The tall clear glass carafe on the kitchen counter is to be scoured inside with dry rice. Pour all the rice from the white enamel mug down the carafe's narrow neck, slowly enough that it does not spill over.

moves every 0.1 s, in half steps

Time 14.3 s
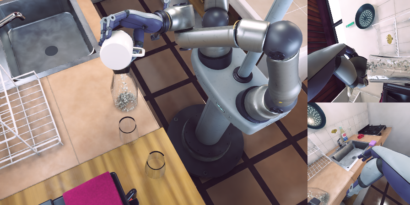C562 R504664440454569444428507569106t516488636i528615637m506616638r482616634 L479643367460506408578555470068t518492637i526410638m505407638r485410634

L500500503493500501500
L499500501493500501500
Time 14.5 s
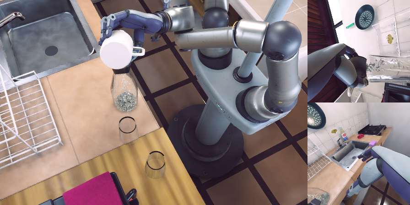C562 R504664440454569444428507569106t516488636i528615637m506616638r482616634 L479643368460503408578554468068t518492637i526410638m506407638r485410634

L501500501493500501500
L501502501493500498500
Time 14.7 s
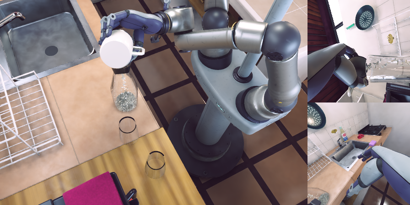C562 R504664440454569444428507569106t516488636i528615637m505616638r482616634 L479643368460500408577553466068t518492637i526410638m506407638r485410634

L501500501493498498500
L499500501493498501500
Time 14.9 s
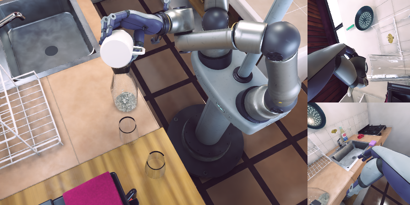C562 R504664440454569444428507569106t516488636i528615637m505616638r482616634 L479643368460498408578552465068t518492637i526410638m506407638r485410634

L500500503493500501500
L500502503492500499500
